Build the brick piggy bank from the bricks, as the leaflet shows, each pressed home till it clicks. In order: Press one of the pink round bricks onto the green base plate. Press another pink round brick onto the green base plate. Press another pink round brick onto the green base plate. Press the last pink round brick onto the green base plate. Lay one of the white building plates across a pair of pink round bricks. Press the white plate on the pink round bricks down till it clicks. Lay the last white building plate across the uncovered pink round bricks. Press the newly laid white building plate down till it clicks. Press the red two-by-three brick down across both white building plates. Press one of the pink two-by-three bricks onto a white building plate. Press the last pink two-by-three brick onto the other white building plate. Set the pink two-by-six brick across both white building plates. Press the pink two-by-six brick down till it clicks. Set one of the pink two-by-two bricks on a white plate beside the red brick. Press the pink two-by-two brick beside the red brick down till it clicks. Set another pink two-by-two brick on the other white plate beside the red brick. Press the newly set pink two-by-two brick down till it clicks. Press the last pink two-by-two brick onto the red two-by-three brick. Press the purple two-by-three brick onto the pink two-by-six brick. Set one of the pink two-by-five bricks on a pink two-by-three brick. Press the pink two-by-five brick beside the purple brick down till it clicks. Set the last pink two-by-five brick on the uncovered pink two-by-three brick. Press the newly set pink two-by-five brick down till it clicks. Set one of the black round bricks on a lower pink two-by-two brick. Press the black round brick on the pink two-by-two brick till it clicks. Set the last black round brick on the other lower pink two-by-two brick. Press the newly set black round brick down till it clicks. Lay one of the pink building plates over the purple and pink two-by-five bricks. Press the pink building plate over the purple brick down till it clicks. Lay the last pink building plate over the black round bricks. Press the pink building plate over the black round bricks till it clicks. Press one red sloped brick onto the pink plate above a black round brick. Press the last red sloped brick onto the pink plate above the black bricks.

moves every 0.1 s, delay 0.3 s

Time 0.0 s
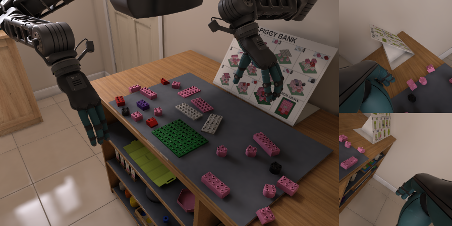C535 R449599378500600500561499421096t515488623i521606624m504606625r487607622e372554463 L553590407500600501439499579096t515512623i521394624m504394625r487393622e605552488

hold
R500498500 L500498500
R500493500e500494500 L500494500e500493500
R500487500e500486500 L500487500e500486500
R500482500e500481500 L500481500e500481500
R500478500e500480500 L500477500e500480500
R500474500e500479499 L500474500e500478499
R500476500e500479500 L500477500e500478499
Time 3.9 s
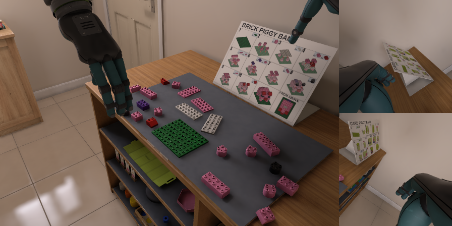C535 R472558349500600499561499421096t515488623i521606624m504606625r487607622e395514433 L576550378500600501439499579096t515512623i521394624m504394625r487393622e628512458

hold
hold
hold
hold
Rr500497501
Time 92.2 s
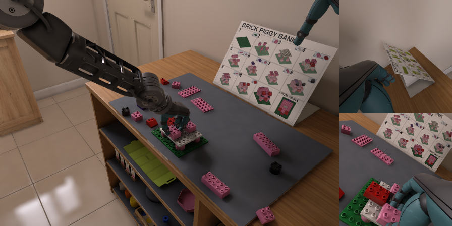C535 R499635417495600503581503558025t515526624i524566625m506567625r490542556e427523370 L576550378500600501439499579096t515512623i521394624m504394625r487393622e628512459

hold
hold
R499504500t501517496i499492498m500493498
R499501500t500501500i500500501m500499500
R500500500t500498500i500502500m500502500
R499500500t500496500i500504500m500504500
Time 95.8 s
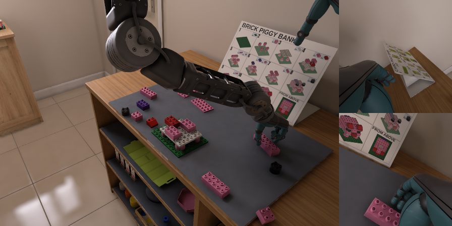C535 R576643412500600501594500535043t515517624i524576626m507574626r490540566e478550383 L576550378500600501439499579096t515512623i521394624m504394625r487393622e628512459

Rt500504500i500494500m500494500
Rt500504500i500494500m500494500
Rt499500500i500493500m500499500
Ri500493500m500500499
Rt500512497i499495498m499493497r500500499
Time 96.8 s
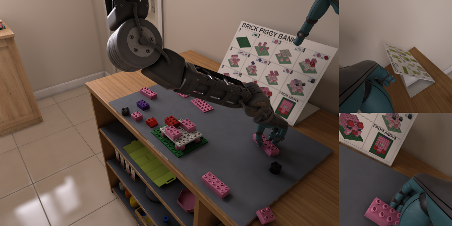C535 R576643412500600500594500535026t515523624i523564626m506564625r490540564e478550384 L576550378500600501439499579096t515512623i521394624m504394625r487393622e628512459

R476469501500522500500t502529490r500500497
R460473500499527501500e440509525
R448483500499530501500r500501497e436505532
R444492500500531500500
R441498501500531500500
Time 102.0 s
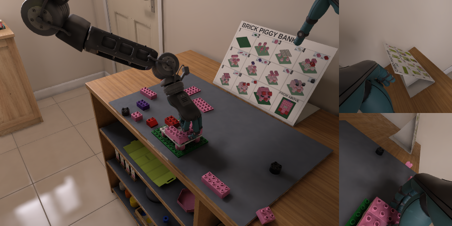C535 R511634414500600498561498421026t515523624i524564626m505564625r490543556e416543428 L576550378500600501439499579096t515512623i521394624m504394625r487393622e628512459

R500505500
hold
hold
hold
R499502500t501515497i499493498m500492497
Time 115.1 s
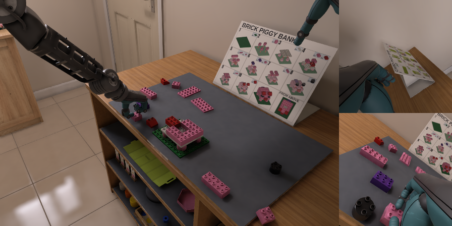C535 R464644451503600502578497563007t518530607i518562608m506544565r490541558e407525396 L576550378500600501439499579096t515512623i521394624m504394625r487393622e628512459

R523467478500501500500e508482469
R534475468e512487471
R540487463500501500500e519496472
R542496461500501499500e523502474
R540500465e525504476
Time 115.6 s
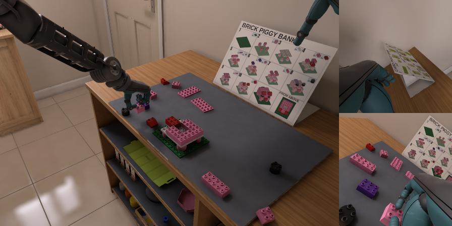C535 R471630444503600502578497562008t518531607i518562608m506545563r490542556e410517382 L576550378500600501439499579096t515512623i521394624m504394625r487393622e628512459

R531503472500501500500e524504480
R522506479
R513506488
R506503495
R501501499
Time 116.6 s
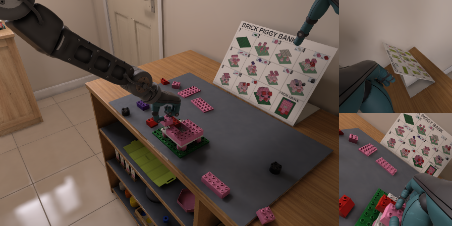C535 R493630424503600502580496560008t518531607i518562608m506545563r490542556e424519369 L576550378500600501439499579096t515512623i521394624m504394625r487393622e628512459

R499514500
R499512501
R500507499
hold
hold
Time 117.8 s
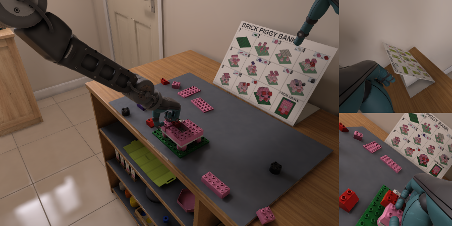C535 R493635424502600502577497563008t518531607i518562608m506545563r490542556e429522368 L576550378500600501439499579096t515512623i521394624m504394625r487393622e628512459

R500502500
R500503500
hold
R500502500
hold
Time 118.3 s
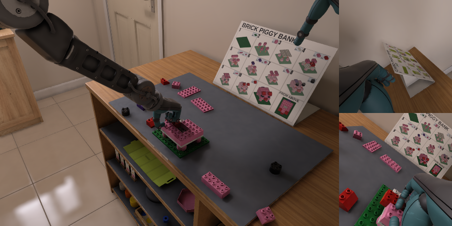C535 R494636424502600502577497563007t518531606i518562608m506545563r490542556e429522368 L576550378500600501439499579096t515512623i521394624m504394625r487393622e628512459

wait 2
R500501500t500502499i501496498
R499499500t500500501i500499500
R499496500t500498500i500502500
R500492500t500495501i500505500
R500487499t499490501i499511500m500499503r500499502
R501483500t497485506i497520508m500500506r500499505
R503484502500501499500t498483514i497523517m500499507r500499507
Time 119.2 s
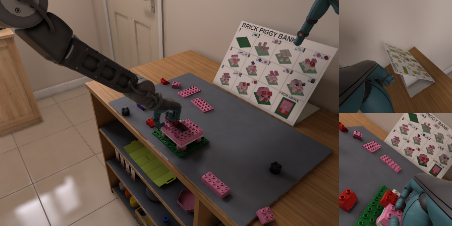C535 R494634424502600502577497563011t518529607i518564608m506545563r490542556e429521367 L576550378500600501439499579096t515512623i521394624m504394625r487393622e628512459

R507488506t500484515m500500506r500499506
R514494512501502499500t500488510m500500505r500499504
R519498516501503498500t501495503i501500501r500500503
R517502515501502498500t501499501
R511504510501502499500t500499500m500500501r500500501
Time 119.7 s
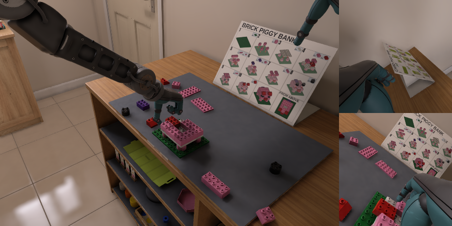C535 R497628427504600503578496562048t516504623i514591625m506544572r490540564e427519368 L576550378500600501439499579096t515512623i521394624m504394625r487393622e628512459

R506503504t498499500
hold
hold
hold
hold
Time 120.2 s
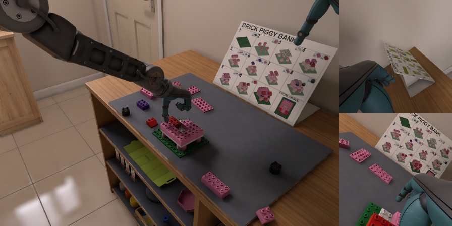C535 R502629432505600504580493559049t515503624i515591625m506544574r490540566e428525371 L576550378500600501439499579096t515512623i521394624m504394625r487393622e628512459

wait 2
R501501500
R501505500
R500509500
R500510500
R500509500
R499510499
R499509500
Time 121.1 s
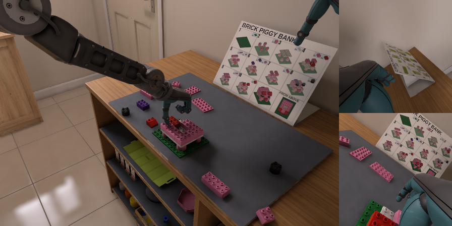C535 R503631432505600504580493560051t515501624i515591625m506544574r490540566e429526371 L576550378500600501439499579096t515512623i521394624m504394625r487393622e628512459

hold
R498509499t501503501
hold
hold
R499500499i500492491
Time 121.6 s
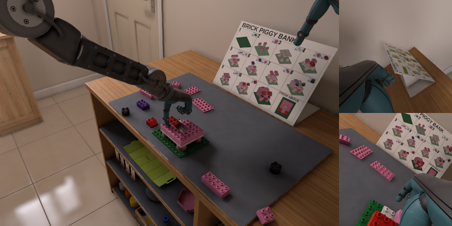C535 R503632432504600503580495559051t515501624i515591625m506544574r490540566e430527372 L576550378500600501439499579096t515512623i521394624m504394625r487393622e628512459

R499492500i500487482
R500487501t500501500i501490484
R500486502501499498500i501491492
R501491513501497499500t500501500i501497500
R501495527500494500500t500507498i500499499m500500499r500500499
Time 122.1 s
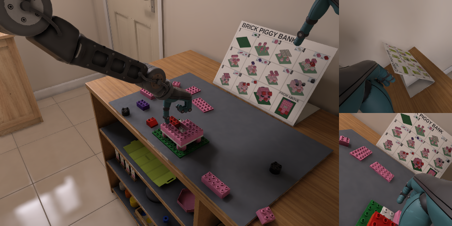C535 R503629432505600503580494560042t515503625i516578609m506544574r490540566e428525371 L576550378500600501439499579096t515512623i521394624m504394625r487393622e628512459

R500498543500491500500t500504495i501495500m499500500r500500501
R500499552500489500500t501508488r500500501
R500499557500488501500t501510484m500500501
R500499559499487501500t500510488
R500500559499487500500t500508494r500500499
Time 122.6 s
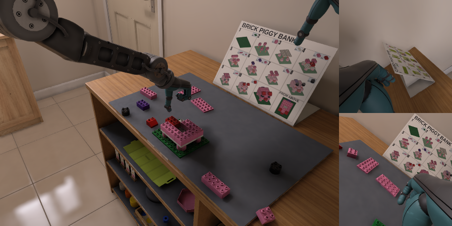C535 R503627449505600504572494569032t516510619i517570608m506544574r490540566e432532374 L576550378500600501439499579096t515512623i521394624m504394625r487393622e628512459

R500500560500487500500t501506498e529530522
R500499560500487500500t500500499i500497499m500500499e532530525
R501499559499488501500t500501500i500500499m500500499e532528529
R500500559500488501500t500500499i500499499
R500503557500487500500t500504499i500497499m500500499r500500498
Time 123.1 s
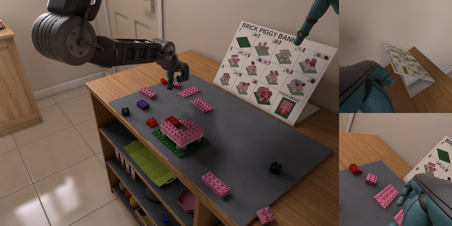C535 R502627481503600504553495585018t517523606i517568608m506544574r490540566e446548386 L576550378500600501439499579096t515512623i521394624m504394625r487393622e628512459

R500511548500489500500t500501500i500499500m500500501r500500501
R500519538500491500500t500503500i500498500m500500499r500500499
R500523521500493500500t501501501i500503501m500500501r500500501
R500522509500495501500
R500514501500497500500
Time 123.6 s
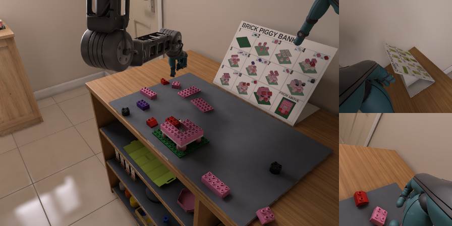C535 R502631509502600503534496594015t517525606i517566607m506544574r490540565e462559404 L576550378500600501439499579096t515512623i521394624m504394625r487393622e628512459

R500504500500499500500
hold
R500500500
R500501500t500501500i500499500
R501507500t500503499i500497499m500500499
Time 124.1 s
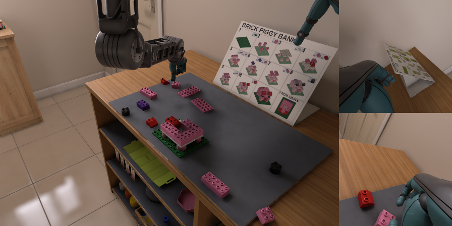C535 R502637511501600503529497596016t518525607i517569608m506544574r490540566e466560407 L576550378500600501439499579096t515512623i521394624m504394625r487393622e628512459

R501513500i500497500m500500501
R501515500i500498499m500500499
R500515500t500499500i500500501m500500501
R500511500t500501500i500498500m500500499
R500506500t500499500i500500501m500500501
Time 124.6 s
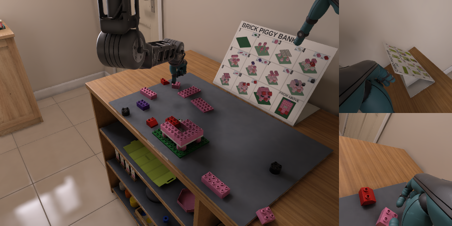C535 R502642511501600503529497596011t518528606i517566607m506543574r490540566e467561409 L576550378500600501439499579096t515512623i521394624m504394625r487393622e628512459

Rt500500501
R500501500
hold
hold
Rt500505499i501494499
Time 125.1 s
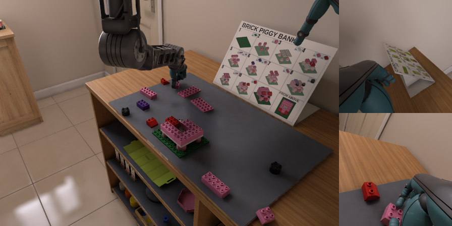C535 R502645511501600503529497596012t517528607i518566608m506543575r490540566e467561410 L576550378500600501439499579096t515512623i521394624m504394625r487393622e628512459

hold
Ri500495500
Rt500499499i500499499
R500500500t500501498i500497498m500500498r500500499
Rt501504498i501495497m500500497r500500497
Rt501506498i501495498m500500497
R500497500i501494498m500500497r500500497
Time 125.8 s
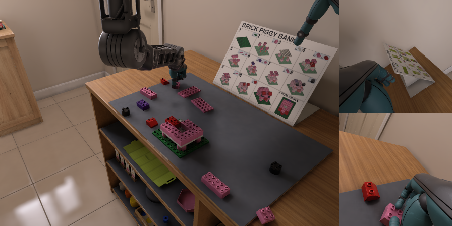C535 R502645511501600503529497596008t517530606i518562608m506543575r490540566e467561410 L576550378500600501439499579096t515512623i521394624m504394625r487393622e628512459

R500491500500502500500t500506497i501493497m500500497r500500497
R500481497500511500500m500500497
R500472493501520500500m500500497r500500497
R499470482500527500500e442490501
R501474471499530500500m500500497r500501497
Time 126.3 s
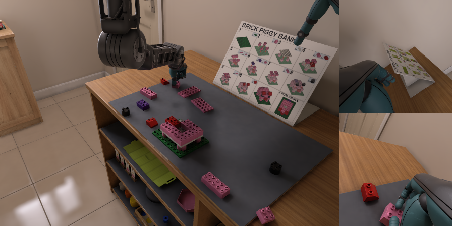C535 R503642511501600503532497595007t518531606i518562608m506543569r490540561e462561410 L576550378500600501439499579096t515512623i521394624m504394625r487393622e628512459

R502483463500532500500
R501491459500532500500m500500497r500501498
R500496457499532500500
R501499457499532500500
R501500458499532500500m500501499r500502499e469481512
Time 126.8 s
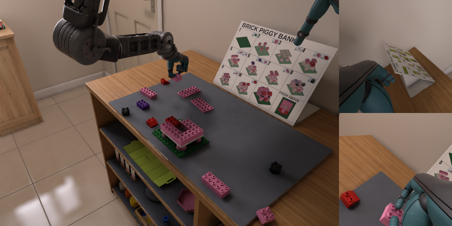C535 R503630498502600503575497566007t518531606i518562608m506544565r490541557e432552411 L576550378500600501439499579096t515512623i521394624m504394625r487393622e628512459

R501501458499531499500
R501501458499531499500
R500501458500532500500
R501500458500532500500
R502500457499532500500e493494509
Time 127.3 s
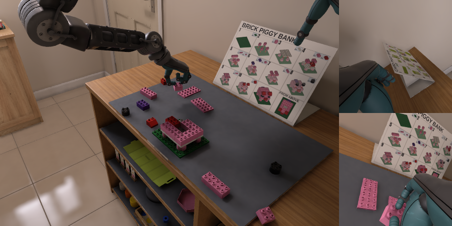C535 R504629475503600501599497513007t518531606i518562608m506544563r490543556e415542417 L576550378500600501439499579096t515512623i521394624m504394625r487393622e628512459

R501501458499532500500e496497508
R501501458499532500500
R501500459500531500500
R501500461500529500500
R501502468499524500500
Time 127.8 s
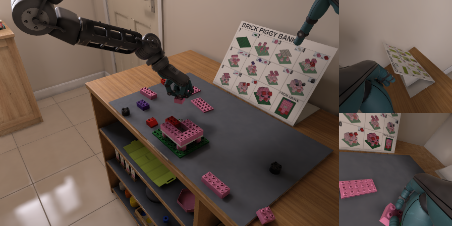C535 R504629452503600499589497455007t518531606i518562608m506545563r490543556e411539422 L576550378500600501439499579096t515512623i521394624m504394625r487393622e628512459

R501503477499518501500
R500502488500510501500
R500501496
hold
R500500500499500500500
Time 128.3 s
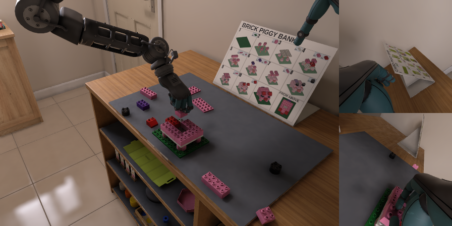C535 R505630435502600498561497421007t518531606i518562608m506545563r490543556e412540427 L576550378500600501439499579096t515512623i521394624m504394625r487393622e628512459

hold
hold
R501501501499496500500
R502503502497494501500
R501509501498496501500
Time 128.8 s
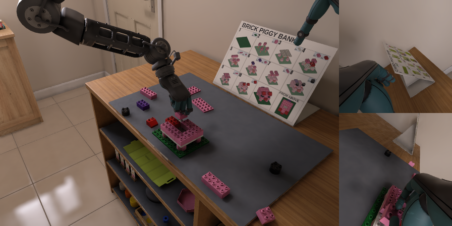C535 R505630434502600497560496420007t518531606i518562608m506545563r490543556e413540427 L576550378500600501439499579096t515512623i521394624m504394625r487393622e628512459

R501514501t499505498i502492496
R500512499
R500507500
R500503500
hold
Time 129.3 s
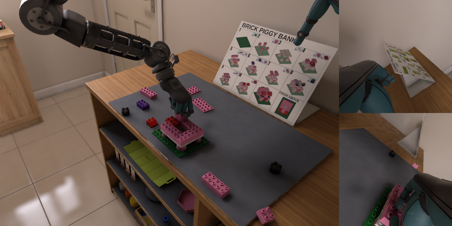C535 R505634435502600495564495424007t518531607i518562608m506545563r490543556e414542427 L576550378500600501439499579096t515512623i521394624m504394625r487393622e628512459

hold
R500500499501503502500
R500500499501506503500
R501500499501504502500
Re502502498
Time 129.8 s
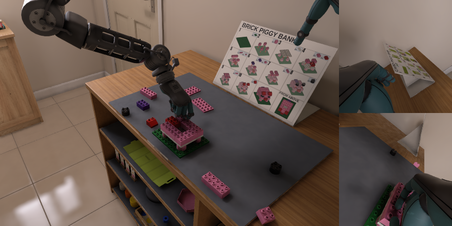C535 R505635434501600495564495423008t517530607i519562608m506545563r490543556e415543428 L576550378500600501439499579096t515512623i521394624m504394625r487393622e628512459

R500502499
R500503500
hold
R500502500
hold
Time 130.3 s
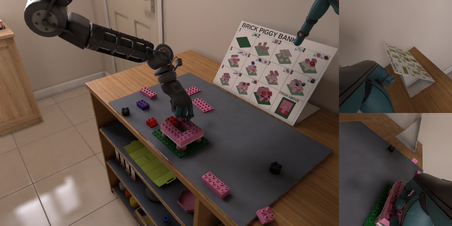C535 R505636434498600496560498420008t517530607i519562608m506545563r490543556e416543429 L576550378500600501439499579096t515512623i521394624m504394625r487393622e628512459

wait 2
R500501500t500503498i500496498
R500499500t501500500i500499500
R499496500t500498500i500502500
R499492499t500495500i500505500
R499487500t499489500i499511500m500499503r500499502
R501483500t498485506i498520508m500500506r500499505
R503485497t498484513i497524517m500499507r500499505
R506489492499500499500t499483516m500500506r500499505
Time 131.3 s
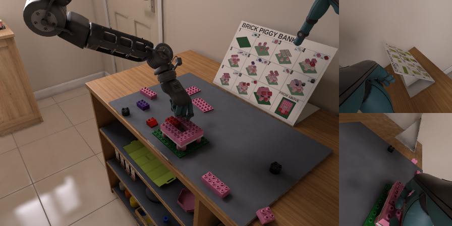C535 R505633434499600496560498420013t517527607i518566608m506544563r490543556e414542428 L576550378500600501439499579096t515512623i521394624m504394625r487393622e628512459

R512494486499500497500t502489510i499507506m500500505r500499505
R516499482499500496500t501496504r500499504
R514502483499499497500t500499501m500500502r500499503
R509504489499499498500t500499500e505504492
R505503494t499499500
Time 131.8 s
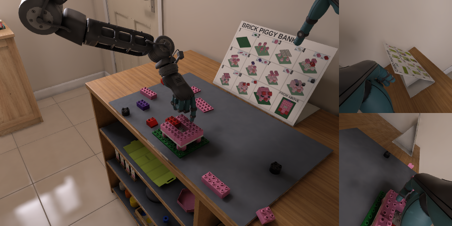C535 R509628430501600495560495420049t516503624i515592625m506544573r490541564e415542426 L576550378500600501439499579096t515512623i521394624m504394625r487393622e628512459

Rt499499500
R500500500
hold
hold
hold
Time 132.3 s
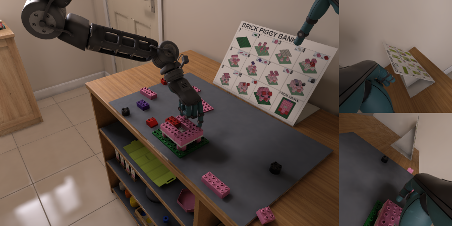C535 R513629425504600494561493421050t515502624i515592625m506544574r490540566e416544424 L576550378500600501439499579096t515512623i521394624m504394625r487393622e628512459

hold
R500501500
R500505500
R500509500
R500510500
R500509500
R499509500
R499509501
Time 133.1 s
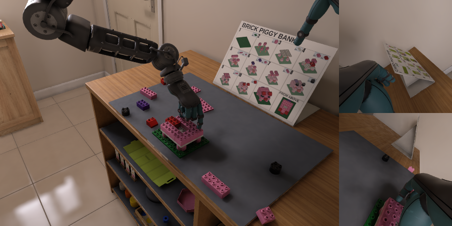C535 R513631425504600494561493421051t515501624i515592625m506544574r490540566e417544425 L576550378500600501439499579096t515512623i521394624m504394625r487393622e628512459

R498509501t501503500
hold
Rt503504501
hold
hold
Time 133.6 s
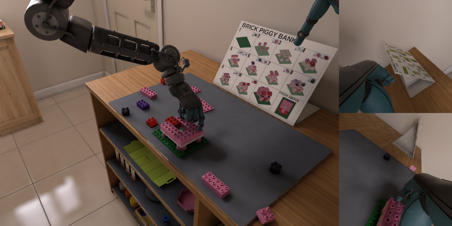C535 R514632425503600496561495421052t513501624i515592625m506544574r490540566e418545425 L576550378500600501439499579096t515512623i521394624m504394625r487393622e628512459

R498500501t503504501
R499492501t504504501
R501487500
R501485499t500499500
R500482499t498498500
R499481500
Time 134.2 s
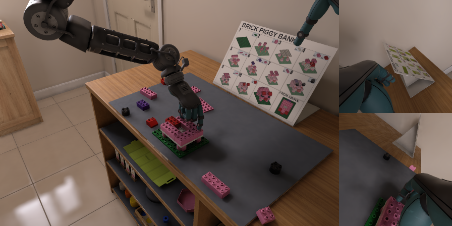C535 R513630426503600495561494421048t517504625i515592625m506544574r490540566e416544425 L576550378500600501439499579096t515512623i521394624m504394625r487393622e628512459

R499487500
R500496500
hold
hold
hold
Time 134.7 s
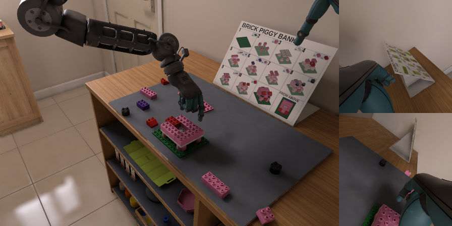C535 R513622425504600494561493421050t515502625i515592625m506544574r490540566e414542424 L576550378500600501439499579096t515512623i521394624m504394625r487393622e628512459

Rt500498500i501502501m500500505
Rt500494500i504507501m499505522
Rt500489499i506510500m498527543
Rt500488498i506509499m498551543
Ri505507498m499554525
Rm502533506
